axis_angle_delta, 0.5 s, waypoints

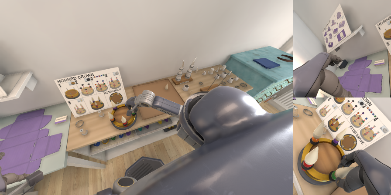R 430 -182 110, 0 1 -100, 98 22 0, 21, tips 14 28 124, 24 64 125, 6 64 125, -10 42 56, -22 42 51. L 400 328 264, 54 17 -83, -79 -24 -56, 96, tips 15 12 123, 21 -106 124, 4 -106 125, -13 -107 122, -28 -104 102. Base. Head -37 52. Camera 92 -47 696, 50 -37 -78, -60 -80 0

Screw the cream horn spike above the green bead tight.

right position: 0.0 0.2 0.0; rotation: -0.01 0.00 -1.00 41.9; gripper: 0.6; thumb: 0.2 0.6 -0.1; index: 0.0 -0.3 -0.1; middle: 0.0 -0.3 -0.1; ring: 0.0 0.1 0.0; little: 0.1 0.0 0.0
left position: 0.0 0.1 0.0
base: 0.0 0.0 0.0
